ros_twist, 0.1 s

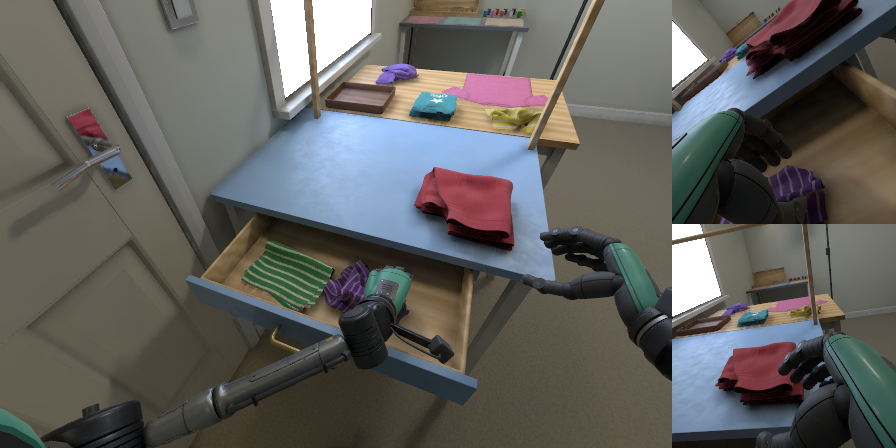R 491 -192 924, 52 64 -57, 86 -40 32, 60, tips 15 9 124, 21 84 125, 4 84 125, -13 84 122, -28 87 110. L 496 -5 738, 33 -12 -94, -93 12 -35, 41, tips 15 -19 124, 21 -75 125, 4 -75 125, -13 -75 121, -28 -78 109. Base. Head 14 36. Camera 150 22 1276, 69 20 -69, 24 -97 -4

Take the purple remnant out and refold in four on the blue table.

right_twist: {linear: {x: 0.000, y: 0.000, z: 0.000}, angular: {x: 0.00, y: 0.00, z: 0.00}}
right_gripper: {position: 0.060}
right_thumb: {thumb_x: 0.000, thumb_y: 0.000, thumb_z: 0.000}
right_index: {index_x: 0.000, index_y: 0.000, index_z: 0.000}
right_middle: {middle_x: 0.000, middle_y: 0.000, middle_z: 0.000}
right_ring: {ring_x: 0.000, ring_y: 0.000, ring_z: 0.000}
right_little: {little_x: 0.000, little_y: 0.000, little_z: 0.000}
left_twist: {linear: {x: -0.005, y: 0.000, z: -0.061}, angular: {x: 0.00, y: 0.00, z: 0.00}}
left_gripper: {position: 0.041}
left_thumb: {thumb_x: 0.000, thumb_y: 0.000, thumb_z: 0.000}
left_index: {index_x: 0.000, index_y: 0.000, index_z: 0.000}
left_middle: {middle_x: 0.000, middle_y: 0.000, middle_z: 0.000}
left_ring: {ring_x: 0.000, ring_y: 0.000, ring_z: 0.000}
left_little: {little_x: 0.000, little_y: 0.000, little_z: 0.000}
cmd_vel: {linear: {x: 0.000, y: 0.000}, angular: {z: 0.00}}
head: {pan: 0.00, tilt: 0.00}
